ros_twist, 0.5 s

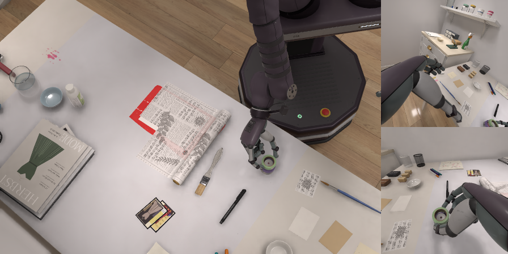R 619 -335 812, 54 33 -78, 51 -86 -1, 27, tips 15 10 140, 15 70 140, 7 35 77, -9 32 68, -22 32 61. L 603 16 1021, 34 -74 -58, -91 -42 -1, 114, tips 15 24 137, 21 -109 141, 4 -109 141, -13 -110 136, -28 -111 118. Camera 1136 -549 2209, -44 -1 -90, 12 99 -7

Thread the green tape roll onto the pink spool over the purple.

right_twist: {linear: {x: -0.002, y: 0.000, z: -0.028}, angular: {x: 0.00, y: 0.00, z: 0.00}}
right_gripper: {position: 0.025}
right_thumb: {thumb_x: 0.000, thumb_y: 0.000, thumb_z: 0.000}
right_index: {index_x: 0.000, index_y: 0.000, index_z: 0.000}
right_middle: {middle_x: 0.000, middle_y: 0.000, middle_z: 0.000}
right_ring: {ring_x: 0.000, ring_y: 0.000, ring_z: 0.000}
right_little: {little_x: 0.000, little_y: 0.000, little_z: 0.000}
left_twist: {linear: {x: 0.000, y: 0.000, z: 0.000}, angular: {x: 0.00, y: 0.00, z: 0.00}}
left_gripper: {position: 0.114}
left_thumb: {thumb_x: 0.000, thumb_y: 0.000, thumb_z: 0.000}
left_index: {index_x: 0.000, index_y: 0.000, index_z: 0.000}
left_middle: {middle_x: 0.000, middle_y: 0.000, middle_z: 0.000}
left_ring: {ring_x: 0.000, ring_y: 0.000, ring_z: 0.000}
left_little: {little_x: 0.000, little_y: 0.000, little_z: 0.000}
